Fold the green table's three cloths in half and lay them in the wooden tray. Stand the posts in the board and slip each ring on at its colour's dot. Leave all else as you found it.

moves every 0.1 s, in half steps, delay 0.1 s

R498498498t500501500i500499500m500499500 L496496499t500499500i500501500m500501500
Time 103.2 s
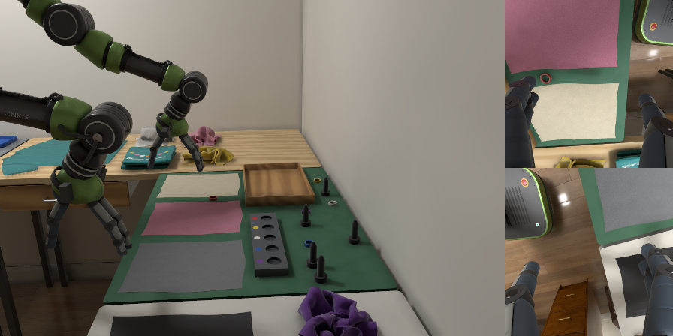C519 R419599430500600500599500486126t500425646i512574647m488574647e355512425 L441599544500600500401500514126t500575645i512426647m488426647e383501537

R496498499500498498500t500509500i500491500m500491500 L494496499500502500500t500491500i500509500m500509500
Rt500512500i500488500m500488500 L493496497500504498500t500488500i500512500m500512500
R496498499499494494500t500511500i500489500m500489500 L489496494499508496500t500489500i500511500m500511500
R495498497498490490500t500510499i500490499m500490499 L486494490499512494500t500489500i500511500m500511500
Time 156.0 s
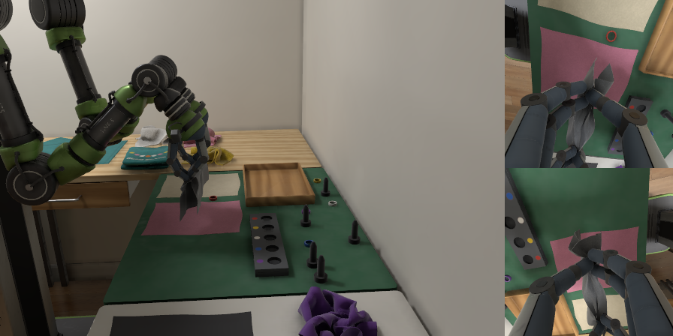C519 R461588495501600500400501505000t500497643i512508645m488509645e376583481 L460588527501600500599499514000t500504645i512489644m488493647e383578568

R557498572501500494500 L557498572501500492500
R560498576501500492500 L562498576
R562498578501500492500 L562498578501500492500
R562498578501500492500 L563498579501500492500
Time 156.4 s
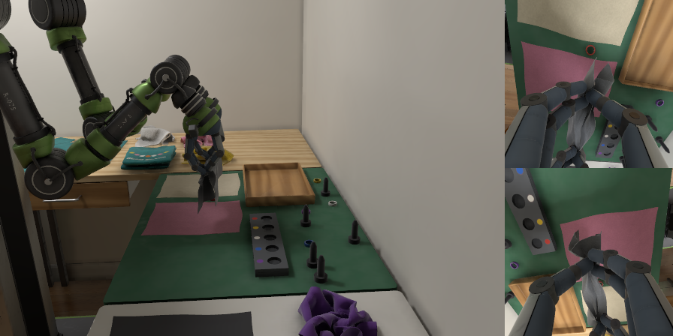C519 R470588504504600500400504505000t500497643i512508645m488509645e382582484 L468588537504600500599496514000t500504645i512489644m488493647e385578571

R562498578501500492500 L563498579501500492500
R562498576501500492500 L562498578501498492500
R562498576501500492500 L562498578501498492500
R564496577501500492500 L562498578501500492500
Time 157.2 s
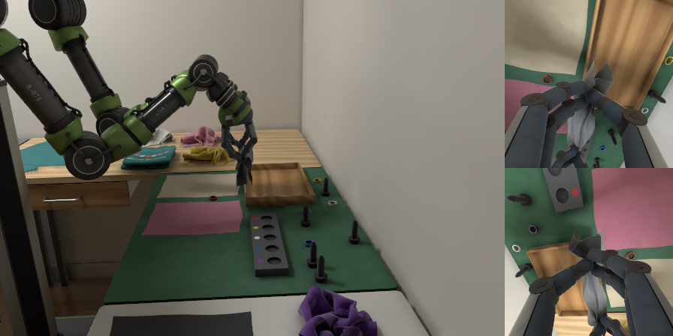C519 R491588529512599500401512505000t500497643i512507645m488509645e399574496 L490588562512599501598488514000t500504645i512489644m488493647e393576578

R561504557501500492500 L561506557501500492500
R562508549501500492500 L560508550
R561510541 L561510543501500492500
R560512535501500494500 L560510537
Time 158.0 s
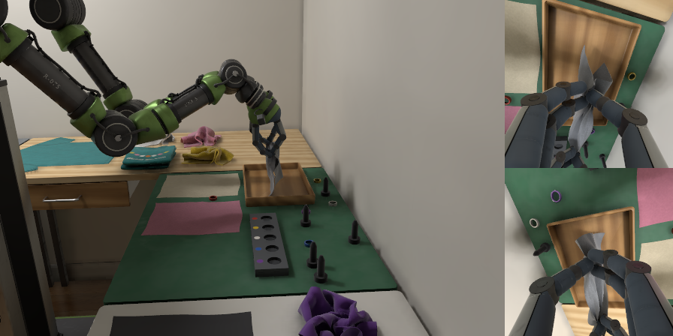C519 R512591545518598500402518506000t500498643i512507645m488509645e412564506 L511591578518598501597482514000t500504645i512489644m488493647e404571583

R552512524501500494500 L552512524
R543510520 L544510522499500496500
R535508517501500496500 L535508517499500496500
R526504512 L524506513
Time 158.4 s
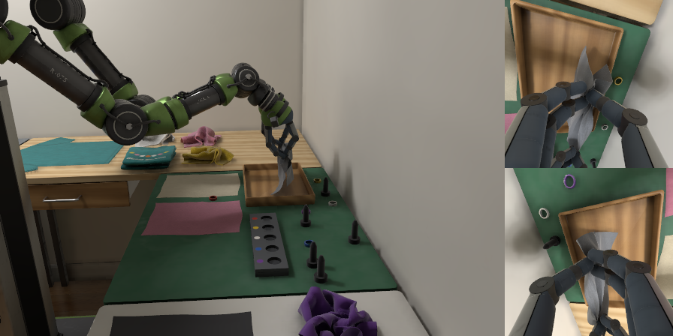C519 R522594550520598500402520506000t500498643i512507645m488509645e418558509 L520594582520598501597480514000t500504645i512489644m488493647e409568584

R517502507 L515504508
R509500503 L509500505
L502498502502500498500
hold
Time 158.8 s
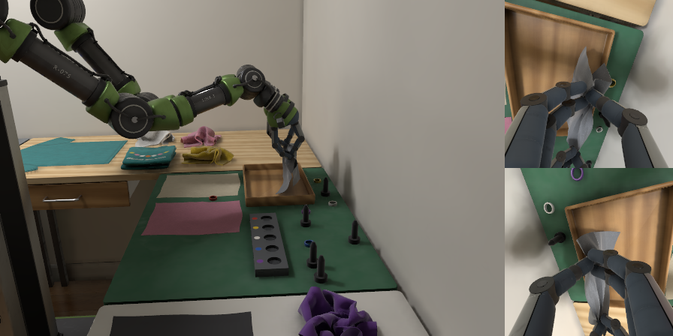C519 R526595552521598501402521506000t500498643i512507645m488509645e421555511 L524595584521598501597479514000t500504645i512489644m488493647e411566585

L498498498
hold
hold
hold
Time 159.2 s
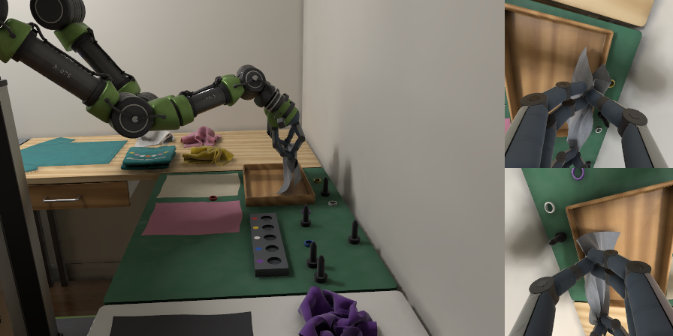C519 R526595552521598501402521506000t500498643i512507645m488509645e421555511 L524595585522598501597478514000t500504645i512489644m488493647e411566585

hold
R497498496 L497496496
hold
hold
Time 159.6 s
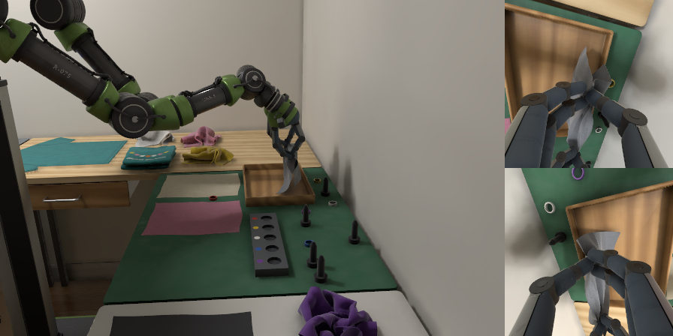C519 R526595551521598501402521506000t500498643i512507645m488509645e421555511 L524595584522598501597478514000t500504645i512489644m488493647e411566585

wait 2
R498500498 L498502498
R496504499 L498506498
R494512499 L496512499
R491518497 L494518499
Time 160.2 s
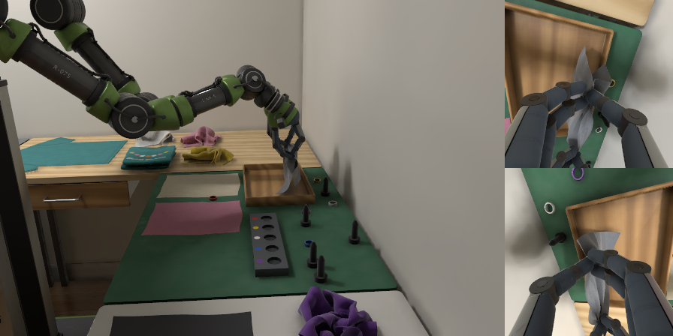C519 R526595551521598501402521506000t500498643i512507645m488509645e421555510 L524595584522598501597478514000t500504645i512489644m488493647e411567585

R490524498500500498500 L490524500
R486528498 L484528498
R480528499 L480528499500500498500
R475526498500500498500 L475526498
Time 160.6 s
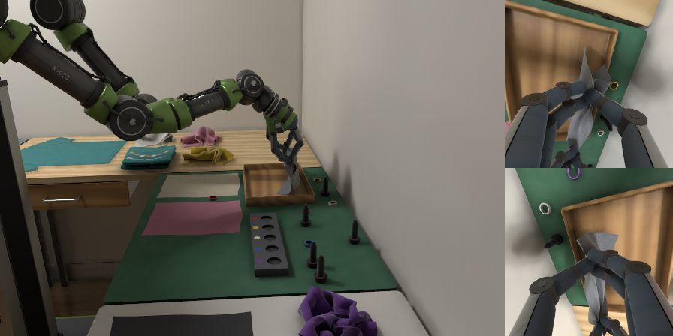C519 R524599551522598501403522506000t500498643i512507645m488509645e419557510 L523599584522598501597478514000t500504645i512489644m488493647e408568585

R471524496501500496500 L473524498499500496500
R471524496 L469524497
R469526497 L469526497499500496500
R471524496499500496500 L469524497
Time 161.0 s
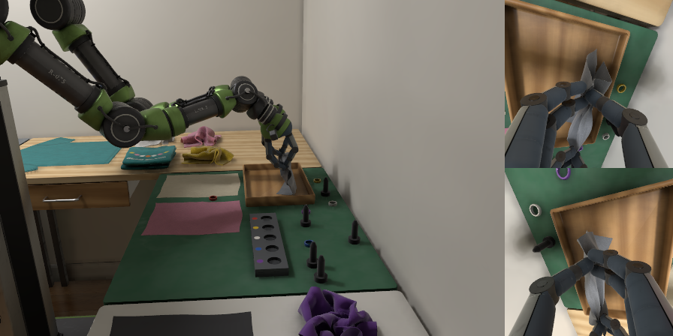C519 R521603551523597501403523506000t500498643i512507645m488509645e415561509 L519603584523597501596477514000t500504645i512489644m488493647e404571585

R471524498 L471524498
R471526498499500496500 L471524498502500498500
R471526498 L471524498
R471526496 L471528498502500498500
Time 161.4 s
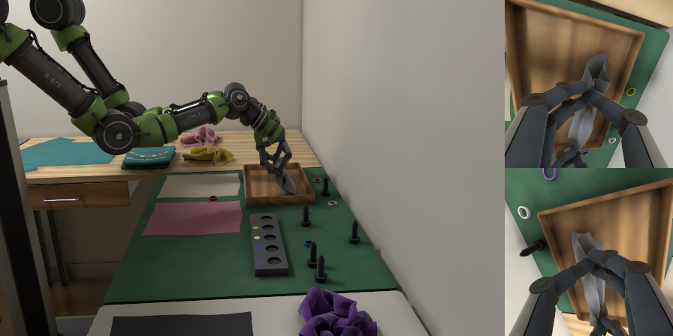C519 R516608551525597501403525506000t500498643i512507645m488509645e410565507 L514608584525597501596475514000t500504645i512489644m488493647e397575585

R471526496500500498500 L473526498
R473528496 L473528498500500498500
R473528498 L473526498
R473526498502500498500 L473528498500500498500
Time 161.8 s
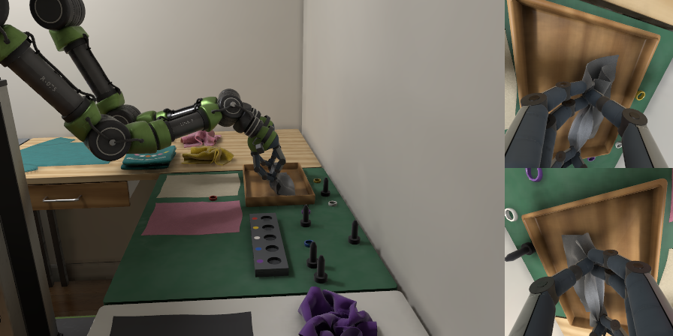C519 R512612551526597501404526506000t500498643i512507645m488509645e406568506 L511612584526597501596474514000t500504645i512489644m488493647e394576585

R473528498 L473528498
R473526498 L473526498
R475526498 L475524498500500498500
R477522497 L477522497
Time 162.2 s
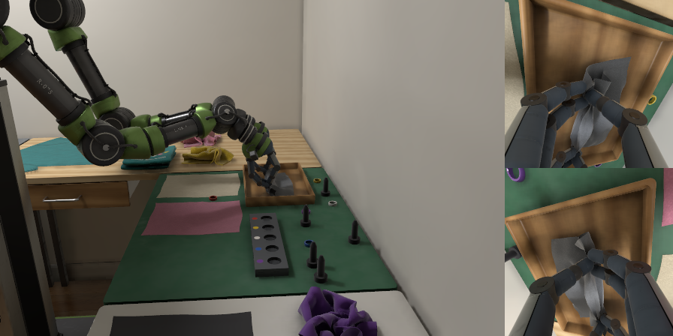C519 R508617550527596501404527506000t500498643i512507645m488509645e403570504 L506617583527596501595473514000t500504645i512489644m488493647e389578585

R484516498500500498500 L484518498
R488512498 L488512498
hold
hold
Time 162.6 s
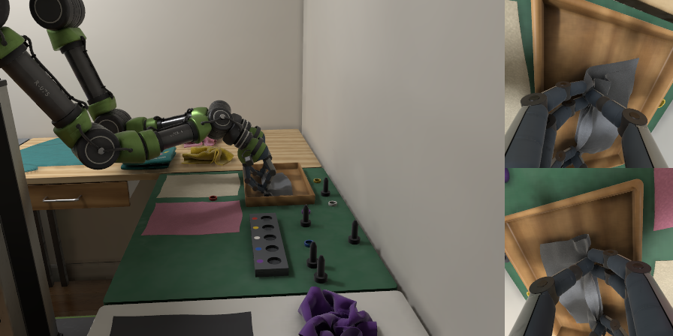C519 R505620550528596501404528506000t500498643i512507645m488509645e400572503 L504620583527596501595473514000t500504645i512489644m488493647e385580586

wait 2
Rt500503498i500497498m500496498 Lt500492496i500500499m500508497
Rt500485503i500513502m500512502 Lt500511500i500487502m500490500
Rt500464503i500528502m500527502 Lt500533501i500472503m500475501
Rt500460502i500534501m500534501 Lt500539501i500470502m500469501
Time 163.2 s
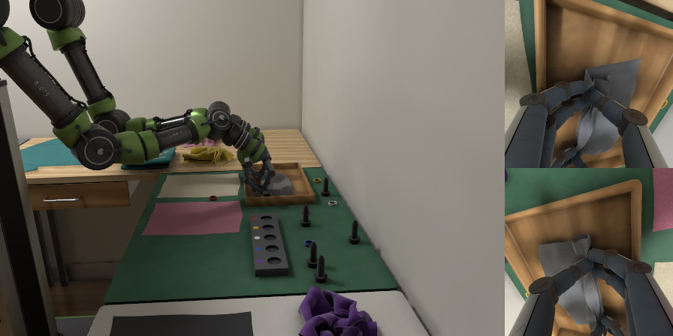C519 R505621550528596501404528506000t500496643i512509645m488510645e400572503 L503620583527596501595473514000t500505645i512486644m488493647e385580586

Rt500470500i500527500m500526500 Lt500530500i500477500m500474500
Ri500519499m500516499 Lt500515499i500482499m500481499
Ri500515499m500510500 Lt500506499i500484499m500488499
Ri500514499m500509500 Li500486499m500490499
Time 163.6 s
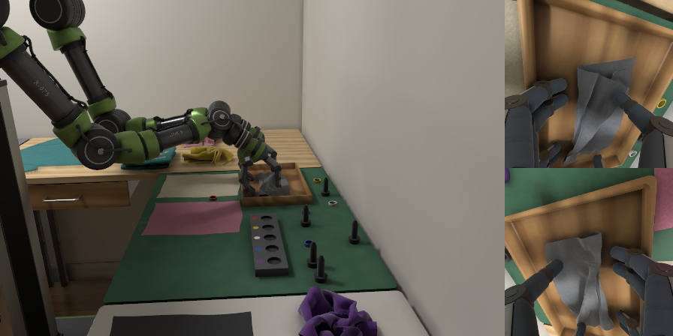C519 R505620550528596501404528506065t500456646i512537647m488539647e400572503 L504620583528596501595473514063t500543646i512462646m488463647e385580586

Ri500513499m500508500 Li500487499m500492499
R494504499i500512499 Li500488500m500493499
Ri500512499
L494502499i500489500m500496500
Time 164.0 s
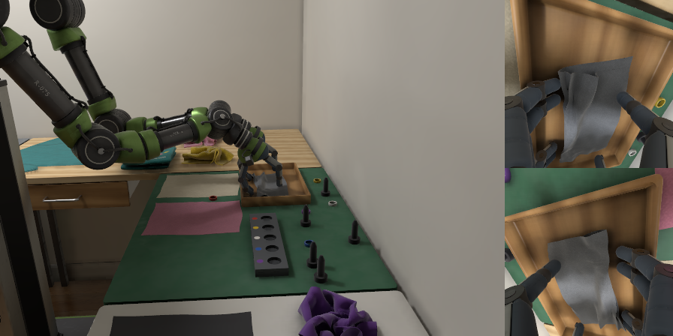C519 R505620550528596501404528506072t500454646i512543646m488545646e400572503 L504620583527596501595473514073t500545645i512456646m488454646e386580586

R492504499m500505500 L492502499
R492502499 Li500490500m500499501
Ri500510500m500504500 L492502499
R492500499500500500500i500509500m500503500 L492500499m500501500
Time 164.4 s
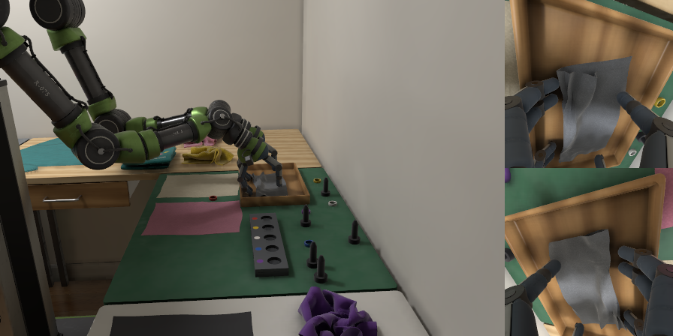C519 R505620550528596501404528506074t500454646i512545646m488546646e400572503 L504619583527596501595473514075t500545645i512454646m488452646e385580586

R490498498m500501500 L492498499i500492500m500502500
R490494498i500507500 L490494500i500493500
R488490498i500506500m500497500 L490488500i500494500m500503500
R488484498500500502500i500504500m500496500 L488484498500500500500i500496500
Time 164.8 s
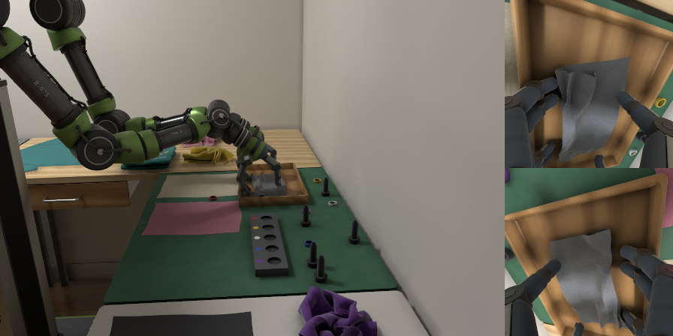C519 R504619550527596501404527506077t500454646i512549646m488548646e399572503 L503619583527596501595473514076t500545645i512452647m488453646e385580586

R488478498i500501500 L488478498500500502500i500498500
R485476496501500504500i500499500 L485474496501500504500i500500499
R483470494499500504500i500495500 L483468494501500506500i500504500
R480464491499500506500i500493500 L480462491501500506500i500506500
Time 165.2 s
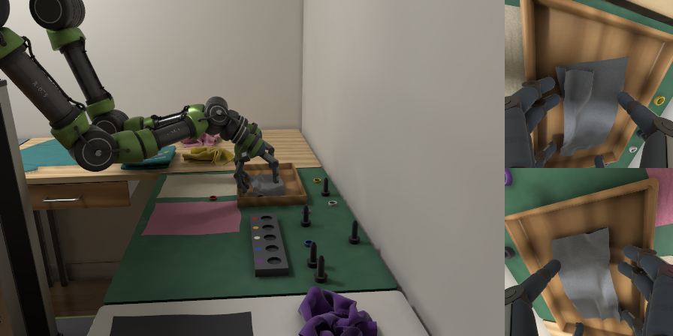C519 R502616550526596502404526506077t500454646i512551646m488545646e399573503 L501616583526596501596474514076t500545645i512449647m488455646e384580586

R476454487500500510500 L476454487499500508500
R471448484500500512500 L471448484500500510500i500504500
R469444484500500512500 L469446484500500512500
R469448484500500512500 L471448484500500512500
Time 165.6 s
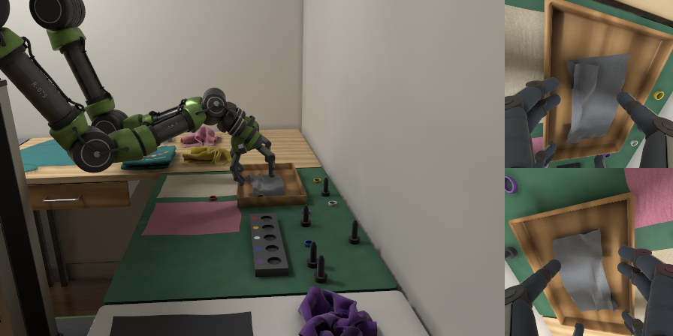C519 R499610549522598501403522506074t500454646i512545646m488545646e398573502 L497610581522598501597478514073t500545645i512455647m488455646e384580585

R476456487500500510500 L476456487500500510500
R482466491499500508500 L482466489499500508500
R489478494 L487478492
hold
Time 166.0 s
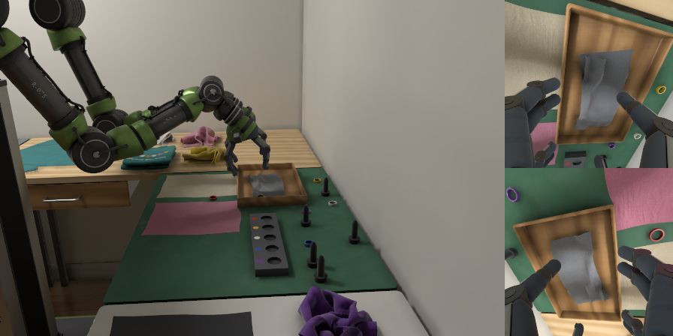C519 R494602546516599501401516506073t500454646i512545646m488545646e398573502 L493602579516599501598484514073t500545645i512456647m488455646e386579584

hold
hold
hold
R502498500500500502500t500508500i500491500m500491500 L502500502500500502500t500491500i500508500m500509500
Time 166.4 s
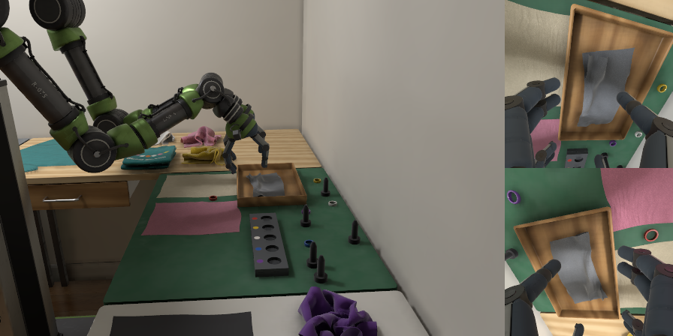C519 R494601546515599501401515506073t500454646i512545646m488545646e398573502 L492601579515599501598485514073t500545645i512456647m488455646e386579584

R508498501501500504500t500512500i500488500m500488500 L507500503501500504500t500488500i500512500m500512500
R519500503499500508500t500512500i500488500m500488500 L517500506499498508500t500488500i500512500m500512500
R529502506500500512500t500501500i500499500m500499500 L526500508500498512500t500499500i500501500m500501500
R538502508498500516500t500505499i500496500m500496500 L532500513498500516500t500495499i500504499m500504499
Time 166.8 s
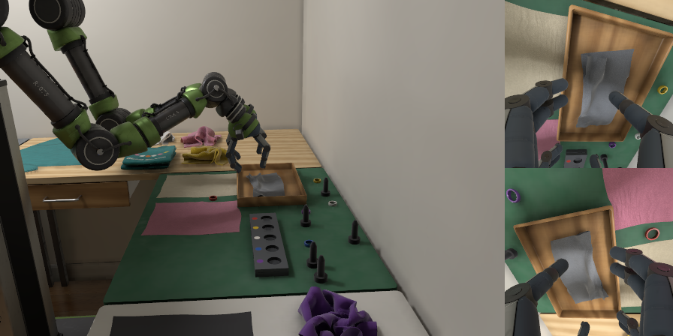C519 R496601546512599501401512506051t500465646i512534647m488534646e400572502 L494601580512599501598488515051t500534645i512466647m488466646e388579584

R546502509499500520500t500504500 L537502517499500520500t500497500i500504500m500503500
R550500511499500520500i500495500m500495500 L541502518499500522500t500495500m500505500
R550500511499500520500t500501500i500499500m500499500 L541502516499500522500i500504501m500504501
R546500509499500520500t500506499i500495499m500495499 L539500514499500520500t500495500i500503500m500503500
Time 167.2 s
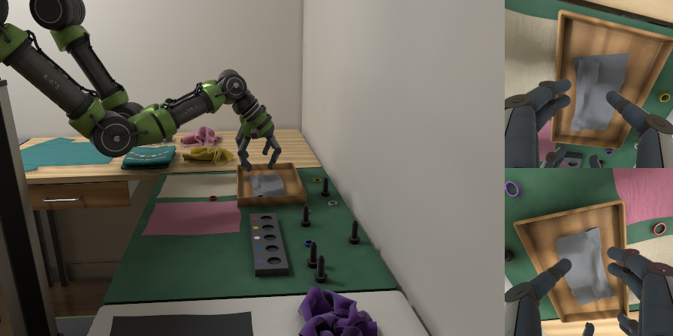C519 R503602548501600500400501506045t500469645i512531647m488531646e410565506 L500602582501600500599499515044t500531645i512470647m488469646e399574585

R540500508501500518500t500501500i500498500m500498500 L534500513498500516500t500499500i500502500
R529498506500500512500t500504500i500497500m500497500 L526500510500500512500
R519498503499500508500t500499501i500500501m500500501 L517500507499500508500
R510498500
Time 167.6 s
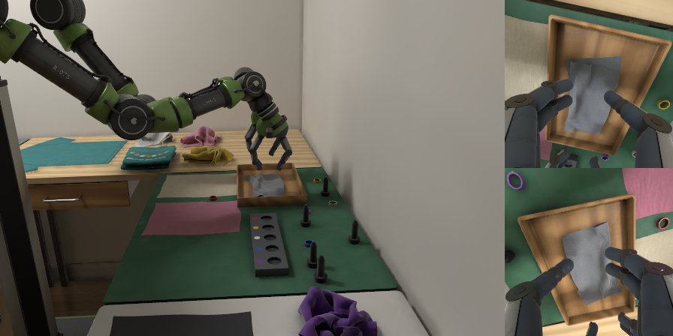C519 R510603550491600499401491505039t500472645i512528646m488528646e420555510 L506603584491600500599509515040t500529645i512472647m488472646e409568585

R504498499500500502500t500498500
R500498498
hold
hold
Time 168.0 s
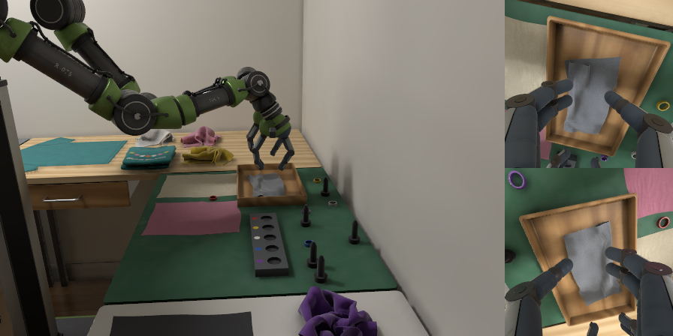C519 R511602550490599499401490505042t500470645i512529647m488529647e423553511 L506603585490599499598510515040t500529645i512472647m488472646e411567585

hold
R498502498 L498502498
R498516498e502514502 L498514498e506514499
R498534498e502532502 L498534498e506532499
R498552498e502548502 L498552498e506548499
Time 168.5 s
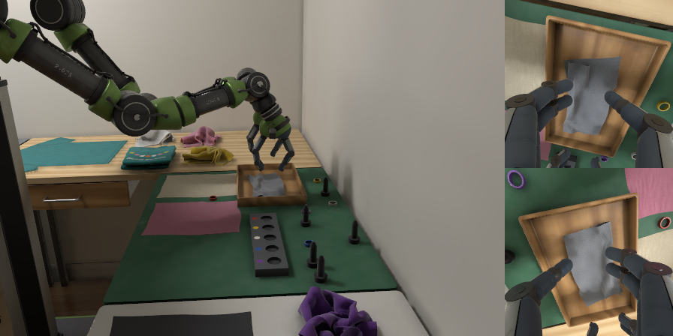C519 R511604550490599499401490506042t500470645i512529647m488529647e423553510 L507604585490599499598510515040t500529645i512472647m488472646e411567585

R498560500e502552502 L500560500e504552499
R498558500e502552502 L500558500e504552499
R498546498e504550501 L498546500e506550501
R498528498e504534501 L496528499e506534499
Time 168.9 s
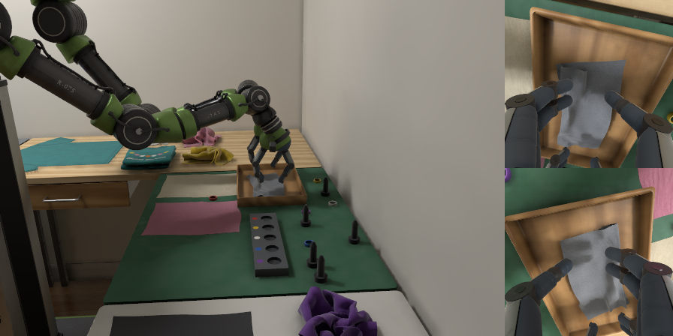C519 R511614550490599499401490506042t500470645i512529647m488529647e423562511 L507614585490599499598510515040t500529645i512472647m488472646e411576585

hold
hold
hold
R498502498 L498502498500500502500
R498504498 L500504500
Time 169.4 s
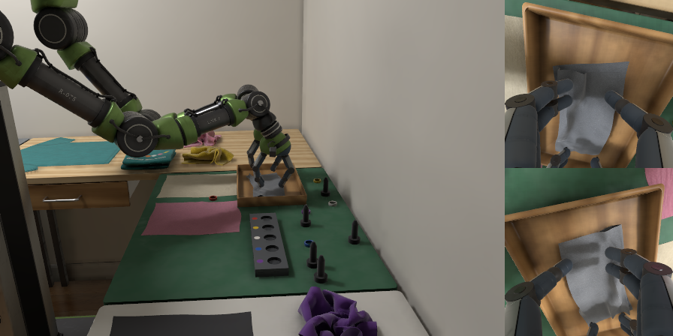C519 R511616550490599499401490505042t500470645i512529647m488529647e423567511 L507616585490599499598510515040t500529645i512472647m488472646e411580586

R497508496 L500506500501500504500
R497512496 L500510500501500504500
R497516496 L498512498501500504500
R497516496 L498512498501500504500
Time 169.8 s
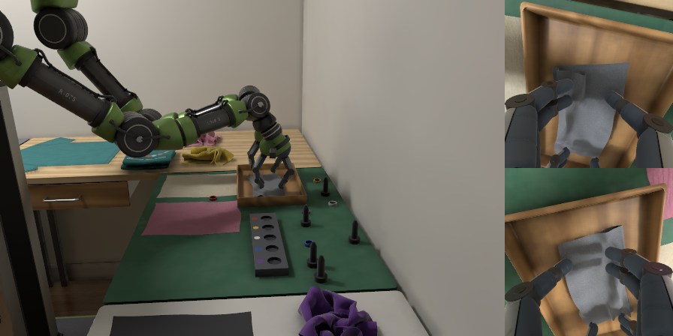C519 R511617550490599499401490506042t500470645i512529647m488529647e423567510 L507617585488599499598512515040t500529645i512472647m488472646e412580585

R497516496 L498512498499500504500
R497516496500500502500 L500512500499500504500
R499514496 L500510500499500504500
R499510496 L500508500501500504500
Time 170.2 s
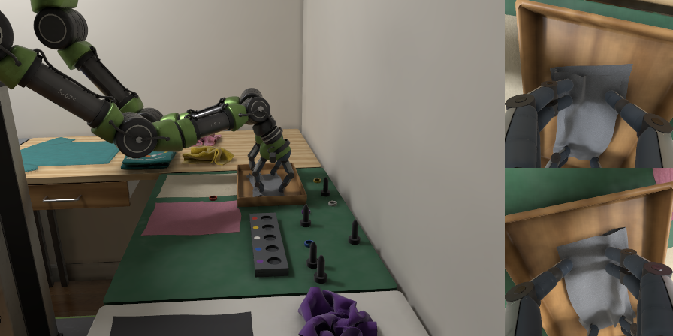C519 R511620549489599499401489506042t500470645i512529647m488529647e422567510 L507620585485599499598514515040t500529645i512472647m488472646e412579586

hold
L498502498
L498500498
hold
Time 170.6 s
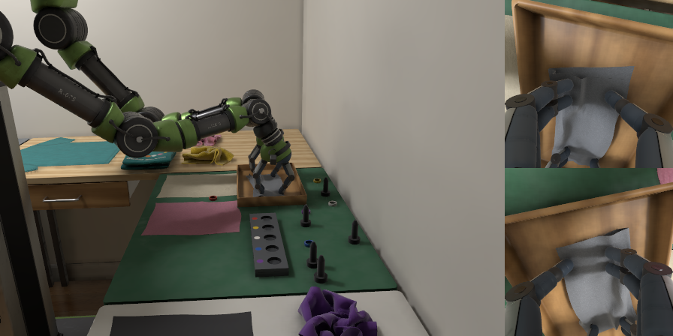C519 R511621549489599500401489505041t500471645i512529647m488529647e423567510 L507621585484599499598516515040t500529645i512472647m488472646e413578586

Rt500499501
hold
R498502498 Lt500501500
R500502498t500498501 L502500500
R502502498 L506500499
R506502499 L510498500
R510504498 L512498500t500501501
R510504498 L514498500
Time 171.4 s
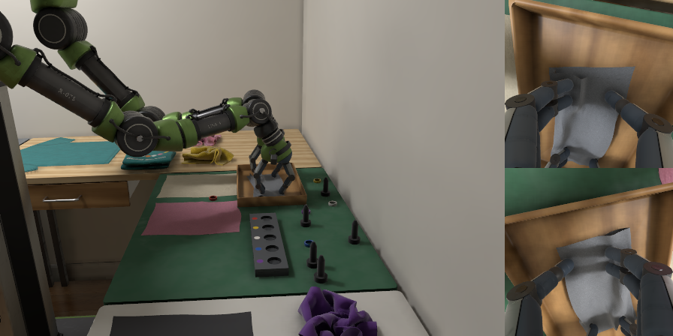C519 R512621549489599500401489505040t500472646i512529647m488529647e424565510 L508621585484599499598516515041t500529645i512472647m488472646e415577586

R510504498t500497500 L514500500
R510502498t500496500 L514500500
R512502498 L514500500
R512502498t500496501 L514500500
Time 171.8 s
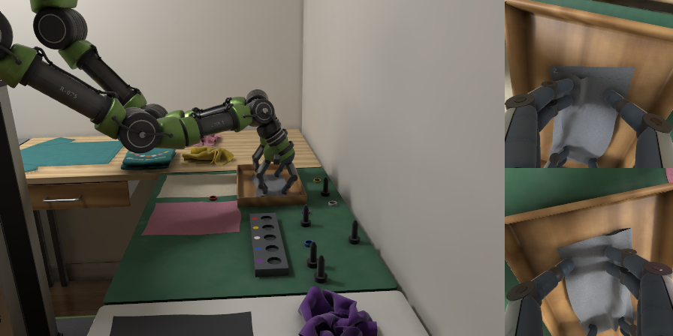C519 R514621549489599499401489505040t500472645i512529647m488529647e425564511 L510621585484599499598516515041t500529646i512472647m488472646e416576586

R510502498t500496501 L512500500
R508502499 L510500498
L506500499t500502500
hold
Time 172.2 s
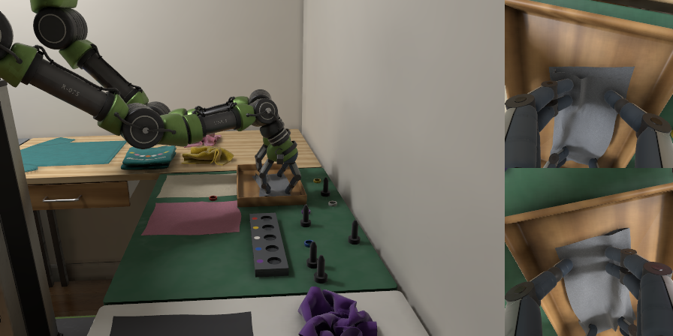C519 R516621549489599499401489505042t500470646i512529647m488529647e427561511 L513621585484599499598516515040t500529646i512472647m488472646e419574586

R498504498
Lt500502500
hold
Rt500498501
hold
Rt500498500
R498502498t500502499i500497499m500497499 L500498500
R498500498500500500500t500508498i500493498m500494498 L498494500500500498500
R497496496500500498500t500513497i500490498m500490498 L498490500
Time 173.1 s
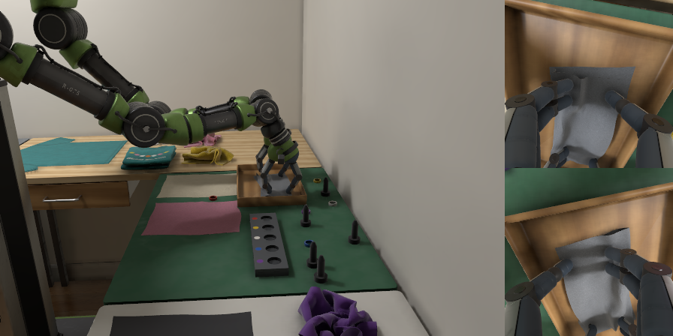C519 R517621549489599499401489505040t500471645i512528647m488528646e428561511 L513621585484599499598516515041t500530645i512472647m488472646e419574586

R497492496501500496500t500513497i500490498m500491498 L494484503499500496500
R499488494501500494500i500492499m500493499 L495478505501500494500t500499500
R501490494501500494500t500492503i500505502m500505502 L493476507501500492500
R503494491501500494500i500508502m500507502 L493478507501500492500
